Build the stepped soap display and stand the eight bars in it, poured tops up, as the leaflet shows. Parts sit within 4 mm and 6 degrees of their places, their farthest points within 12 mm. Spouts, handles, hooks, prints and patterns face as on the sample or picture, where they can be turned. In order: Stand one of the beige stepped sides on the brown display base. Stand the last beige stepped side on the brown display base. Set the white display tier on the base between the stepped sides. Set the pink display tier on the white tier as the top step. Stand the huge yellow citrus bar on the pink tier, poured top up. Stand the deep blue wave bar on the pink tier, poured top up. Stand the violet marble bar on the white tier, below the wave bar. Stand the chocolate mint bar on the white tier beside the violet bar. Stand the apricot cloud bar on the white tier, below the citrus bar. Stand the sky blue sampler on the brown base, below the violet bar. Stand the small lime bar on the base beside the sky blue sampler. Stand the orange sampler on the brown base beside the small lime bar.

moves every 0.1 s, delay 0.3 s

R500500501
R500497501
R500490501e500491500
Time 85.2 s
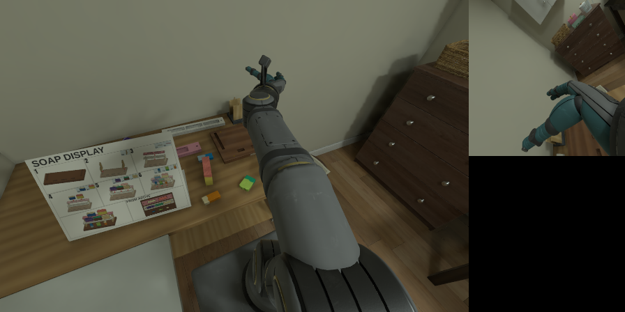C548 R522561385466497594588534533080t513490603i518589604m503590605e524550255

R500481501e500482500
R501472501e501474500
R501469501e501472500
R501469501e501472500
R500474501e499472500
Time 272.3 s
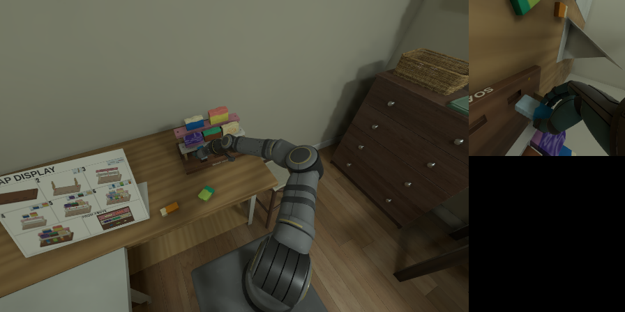C548 R463666408471561574411513455027t512519604i520559605m506559605e550602336

R499507500500501501500
R500506500
R500505500
R500504500
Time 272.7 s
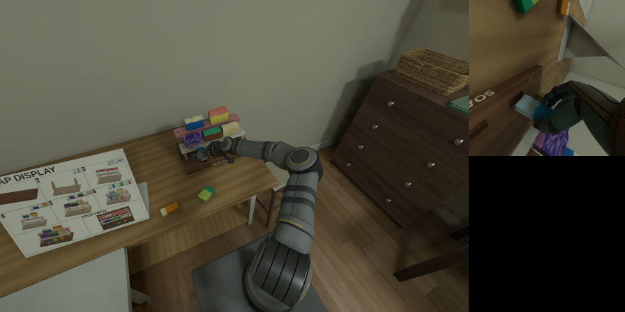C548 R462669408472559576410512457027t512519604i520559605m506559605e550604336

R497503501
R496502501501500501500
R498502500503500504500
R502503497506500508500
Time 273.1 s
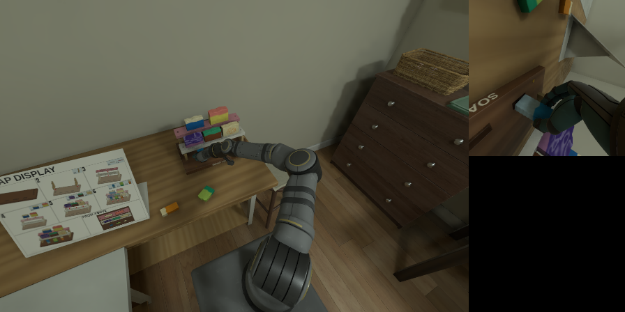C548 R462671408472559576410511458027t512519604i520559605m506559605e550606336

R506505495508500511500
R508505495509500512500t503516496i499494499m499491497
R506504497t503518496i499493499m499490497
Rt503520495i499492498m500489496
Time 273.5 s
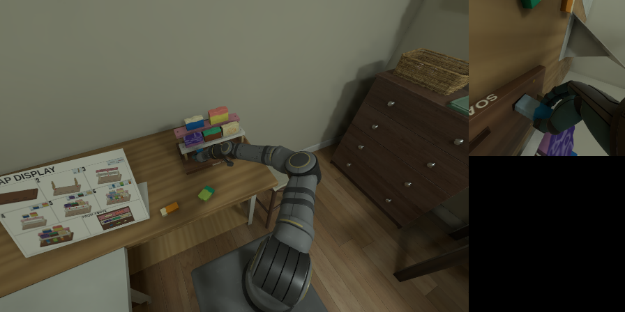C548 R462672408469555578410508458027t512519604i520559605m506559605e554613335

Rt502517496i499493498m500491497
Rt501513497i499494499m500492498
hold
hold
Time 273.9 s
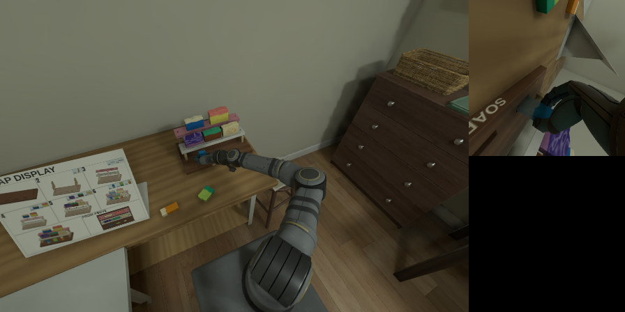C548 R463673407464546581409503458027t513519604i520559605m506558605e558622332

R500501499
hold
R500502500
Rt500510498i500496499m500494498
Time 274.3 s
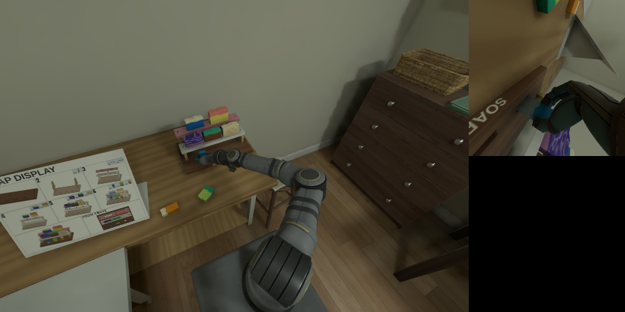C548 R463673407464546581409503458027t513519605i519559605m506558606e558622332

R500501500t500503499i500499499m500498499
Rt500499500i500501500m500501500
Rt500499500i500501500m500501500
Rt500499500i500502500m500502500
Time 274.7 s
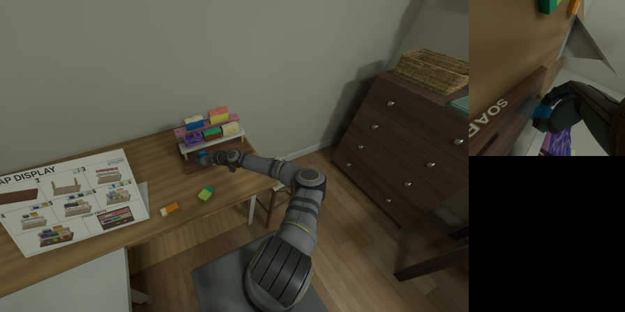C548 R463673407464546581409503458028t513518605i520560605m506559606e558622332

Rt500498500i500503500m500502500
Rt500495500i500505500m500506500
Rt500496500i500503500m500505500
Rt500498500
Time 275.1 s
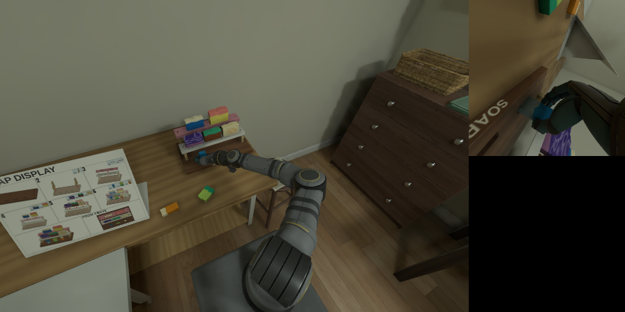C548 R463673407464546581409503458032t513517605i520562605m506561606e558622332

hold
Rm499500499
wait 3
R502489496
R504480491500501500500t500497500i500503500m500503500
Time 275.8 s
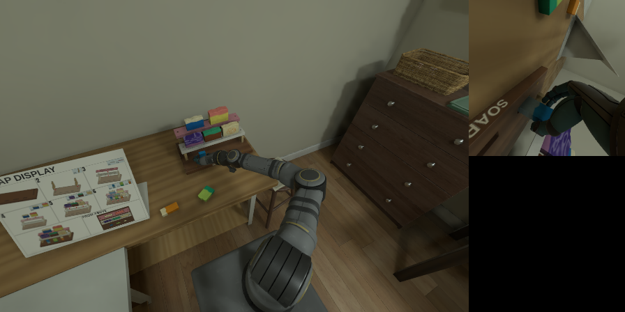C548 R463673407464546581409503458039t513513605i520565605m505566605e558622332

R505474486498503500500t500492500i500509500m500508500
R504476484496507499500t500489500i500512500m500511500
R502484481492511499500
R501493479488515498500
R500500476486518498500
